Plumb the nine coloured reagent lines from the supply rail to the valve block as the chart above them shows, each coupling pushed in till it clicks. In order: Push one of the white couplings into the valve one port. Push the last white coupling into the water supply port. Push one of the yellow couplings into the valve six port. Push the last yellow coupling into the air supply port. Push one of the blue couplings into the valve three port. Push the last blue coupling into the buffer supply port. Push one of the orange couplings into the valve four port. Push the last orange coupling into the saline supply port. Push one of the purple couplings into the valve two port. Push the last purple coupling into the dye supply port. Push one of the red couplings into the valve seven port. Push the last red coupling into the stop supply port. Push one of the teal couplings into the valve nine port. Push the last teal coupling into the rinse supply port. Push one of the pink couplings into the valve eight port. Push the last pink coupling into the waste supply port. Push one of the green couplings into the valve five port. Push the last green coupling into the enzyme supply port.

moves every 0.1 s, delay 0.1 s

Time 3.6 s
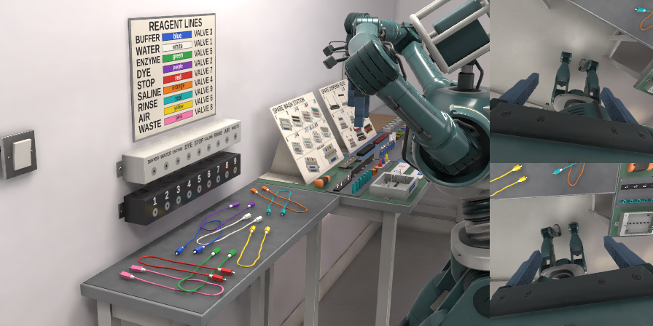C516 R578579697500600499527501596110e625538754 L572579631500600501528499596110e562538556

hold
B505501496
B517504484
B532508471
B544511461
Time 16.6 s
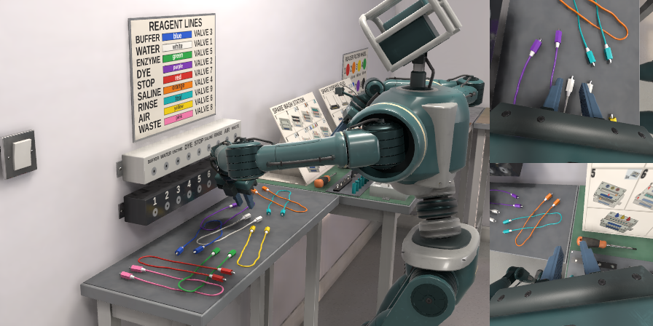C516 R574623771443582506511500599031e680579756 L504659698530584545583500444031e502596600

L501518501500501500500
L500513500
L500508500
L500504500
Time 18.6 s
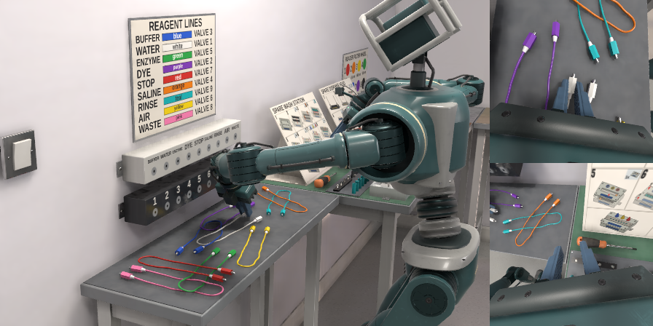C516 R574623771443582506511500599031e680579756 L504663698531584544582500443012e502599601

L492461488498492501500e496473483
L487459481496488501500e497469479
L483459475495485502500
L481459471495483503500
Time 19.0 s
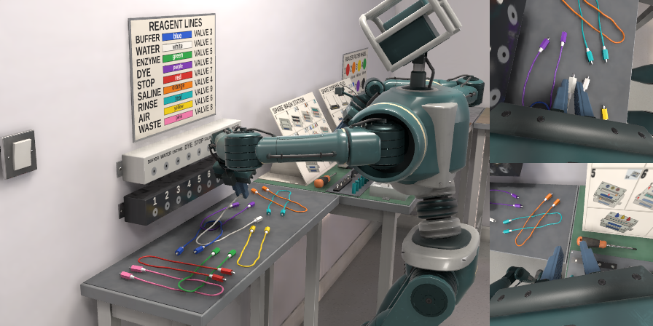C516 R574623771443582506511500599031e680580756 L500644691521587545590500456012e501584591

L480459470495483503500
L480460470495483503500
L481460471495482503500e507472479
L482459472496482503500e509473478
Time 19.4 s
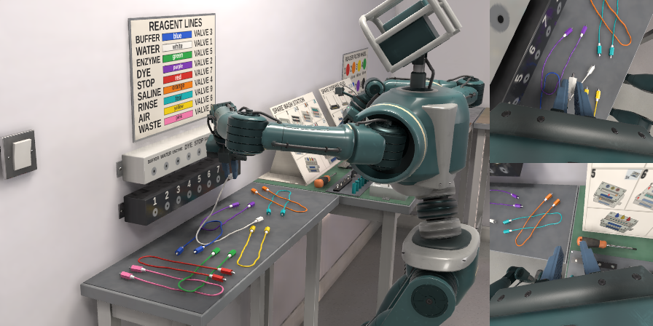C516 R574623771443582506511500599031e680580756 L492628680507590542598503479012e502575582

L482457473497482503500e509477482
L483456475499482502500e510480482
L484454477500482502500
L486454479501482504500
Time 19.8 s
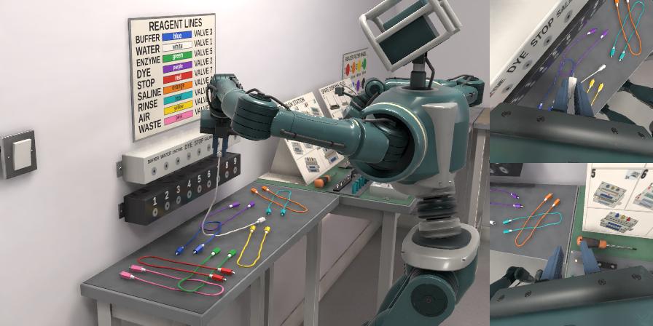C516 R574623771443582506511500599031e680579756 L483609667491592538600507507012e507565573

L488453482502482505500
L490452486504483506500e511480491
L492451489505484507500
L494452492505485506500
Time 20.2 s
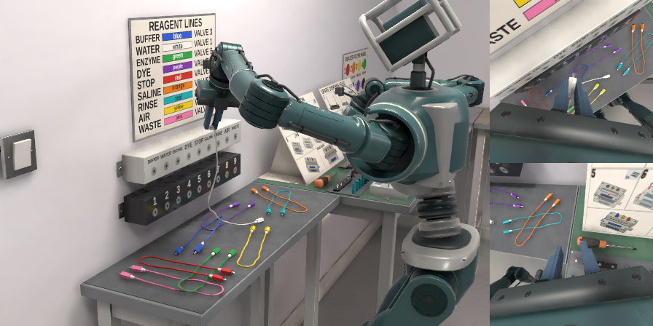C516 R574623771443582506511500599031e680579756 L478588659474589537593513534012e511556568

L495455493506486506500
L496459495506486506500
L497464495507486505500e509485499
L498467497508487505500e509486498
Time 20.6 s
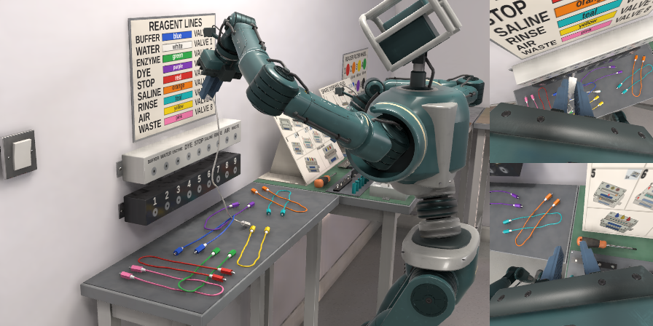C516 R574623771443582506511500599031e680579756 L476567656457583537581517556012e515550567

L498468498508488505500e508488500
L499464499509488504500e507487503
L500459500509489504500e508485506
L501453503509490503500e508482512
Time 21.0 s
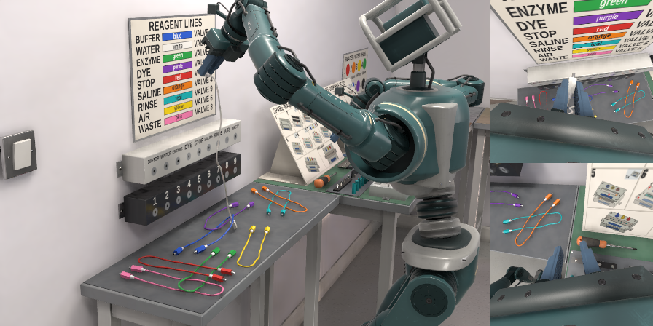C516 R574623771443582506511500599031e680579756 L475552655444574537567514573012e519544567

L501449505508491501500e509479517
L501447506507493500500e511477522
L501448506506493500500e512477525
L501453507506493499500e512479526
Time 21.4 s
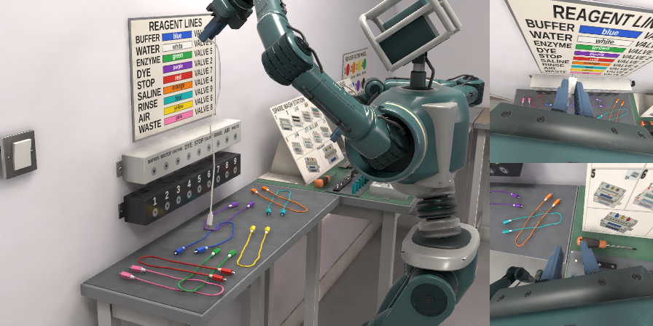C516 R574623771443582506511500599031e680579756 L475527657437568538555505583012e524532577

L502463507505494498500e511483525
L501483507504495498500e507491516
L501503507503496497500
L501525507502497496500
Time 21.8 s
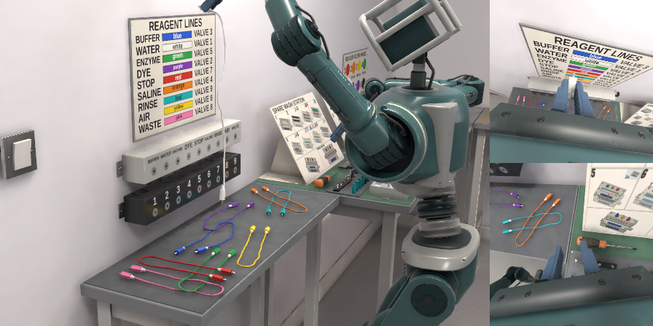C516 R574623771443582506511500599031e680579756 L476515660436568537548498588012e527527584

L501542507500498495500
L501551506499499495500
L502553504498500495500e488516486
L502550501497500495500e491514488
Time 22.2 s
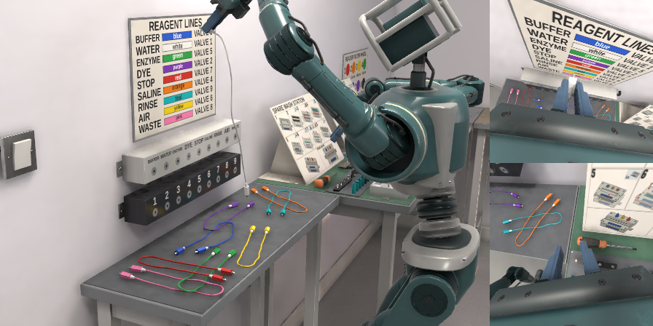C516 R574623771443582506511500599031e680579756 L477531663439571535545494589012e523533581

L503545498496500494500e492513490
L503540493496500494500
L503536489496500494500
L503535485496500495500
